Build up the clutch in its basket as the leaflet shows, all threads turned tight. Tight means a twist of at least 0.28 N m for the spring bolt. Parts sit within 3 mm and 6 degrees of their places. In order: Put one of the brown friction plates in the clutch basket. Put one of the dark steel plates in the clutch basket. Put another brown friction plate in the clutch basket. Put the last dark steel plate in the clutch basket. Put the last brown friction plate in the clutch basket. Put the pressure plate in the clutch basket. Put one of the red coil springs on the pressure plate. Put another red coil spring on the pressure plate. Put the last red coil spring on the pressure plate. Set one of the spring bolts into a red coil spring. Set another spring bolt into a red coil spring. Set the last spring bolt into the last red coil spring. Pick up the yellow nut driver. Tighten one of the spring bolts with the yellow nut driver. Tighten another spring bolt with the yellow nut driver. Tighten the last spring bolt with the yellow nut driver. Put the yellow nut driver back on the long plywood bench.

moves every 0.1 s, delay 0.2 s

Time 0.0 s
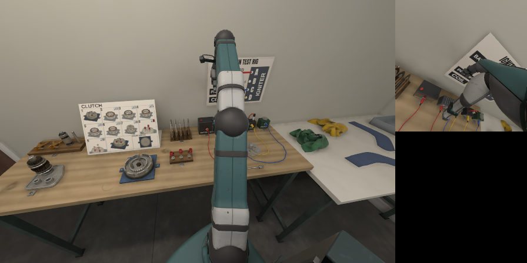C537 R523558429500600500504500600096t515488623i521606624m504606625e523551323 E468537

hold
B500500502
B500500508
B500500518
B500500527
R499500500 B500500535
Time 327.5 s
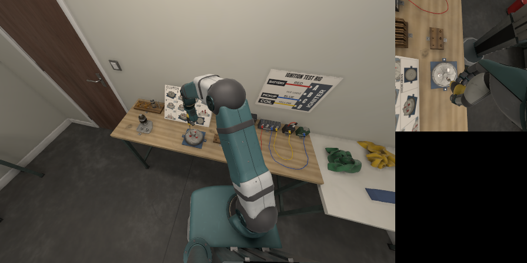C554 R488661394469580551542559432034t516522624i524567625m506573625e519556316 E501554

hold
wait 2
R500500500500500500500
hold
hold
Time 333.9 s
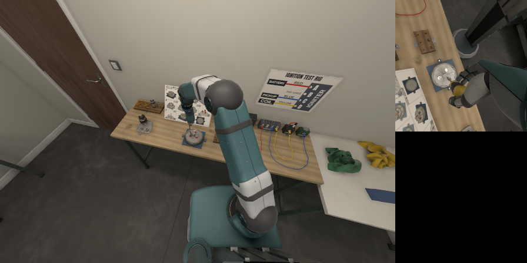C554 R487661394485580558520560423043t515515625i524572626m506575626e518556316 E501554

R499501499500508500500i500494500
R498501499500516500500t500502500i500499500
R497501500500526500500t501515498i499495498m500493498
R496501500500534500500t502527494i498490496m500488496
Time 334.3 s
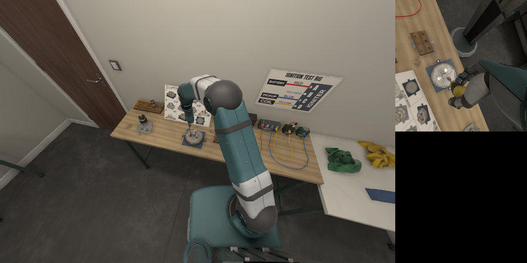C554 R487661394492580560510560421042t515514625i524567626m506575626e517557316 E501554

R495500501500542500500t503531492i498486496m500485495
R495500503501548500500t502527492i498488496m499482494
R495500504501551500500t502527492i498487496m499480493
R496500506501552500500i498487495
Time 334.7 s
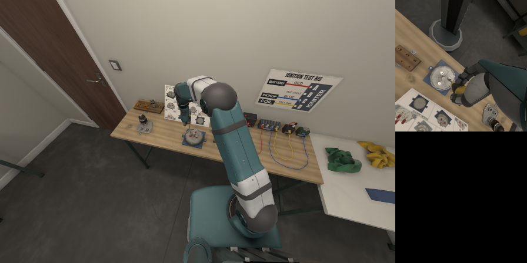C554 R487661394528580553464560428030t516523623i524563624m506575625e515561318 E501554

R497501507501553500500
R499501507501554500500
R501501507501554500500
R502501507501555500500
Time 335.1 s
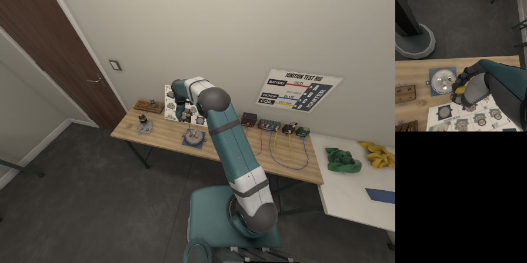C554 R486661395558580518424560475030t516524624i524562624m506575625e513567323 E501554

R503501507501555500500
R505501506500555500500
R506500505500556500500
R507501504499556500500
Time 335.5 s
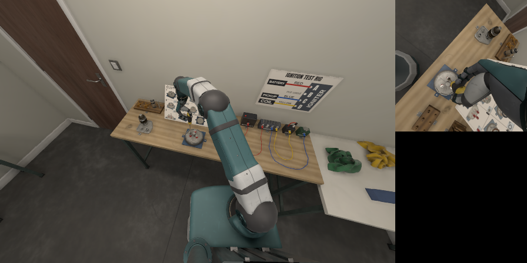C554 R486661396553580471430560539030t515524624i524562624m506574625e515572326 E501554

R508501503499556500500
R508501501499556500500
R507500500499555500500
R507501499499555500500t502529490i497485495m500476492
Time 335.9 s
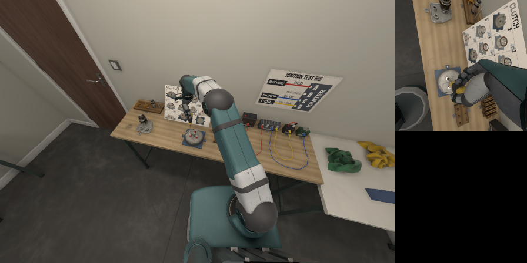C554 R487661396513581442482559578029t515524623i524562624m506574625e518570327 E501554

R507501497498554500500
R506501496498553500500
R505501495499553500500
R503501494499552500500
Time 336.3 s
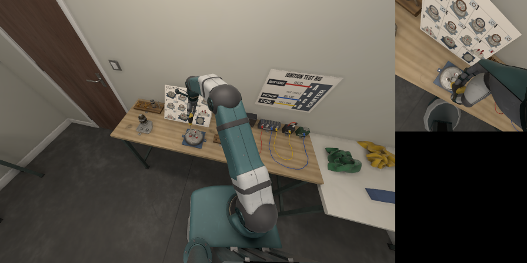C554 R488661396467580451544560567028t515524623i524560624m506574625e522564324 E501554

R502501494498552500500
R501501494498551500500
R499501494499550500500
R498501494500550500500
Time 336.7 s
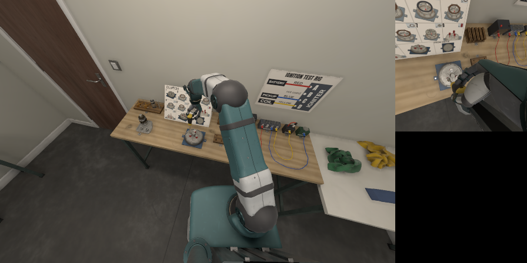C554 R488661395441580487578560517028t515524623i523560624m506574626e523559320 E501554

R497501494500549500500
R496501495500548500500
R495501497501544500500
R495501498501538500500
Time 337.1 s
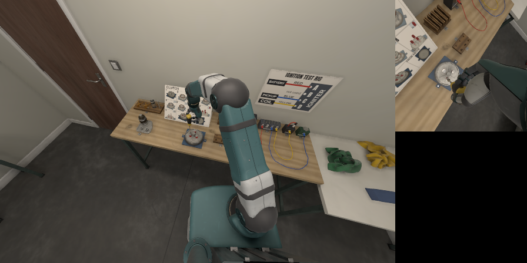C554 R488661394448580529569559459028t515524623i523560624m506574626e521556317 E501554

R496501499501529500500
R497501501502521500500
R498501501502511501500
hold
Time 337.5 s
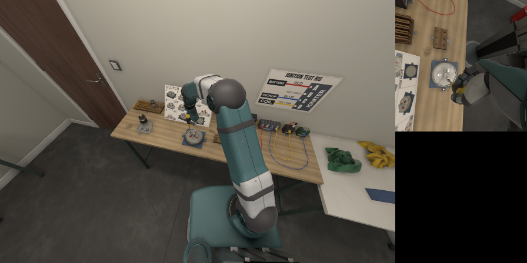C554 R488661394467581549545559433027t515524623i523560624m506574626e519556316 E501554

hold
hold
R500500501500500500500
hold
hold
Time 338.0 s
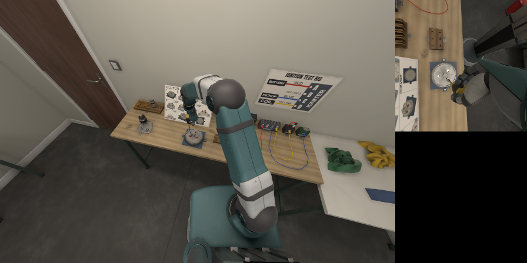C554 R488661394469581550543559431027t515525623i523559624m506573626e519556316 E501554

R499501501
Rt501518495i499492497m499485495
R498501503502499501500t500503500i500499500m500497500
R498501504503499501500t500498500i500502500m500502500
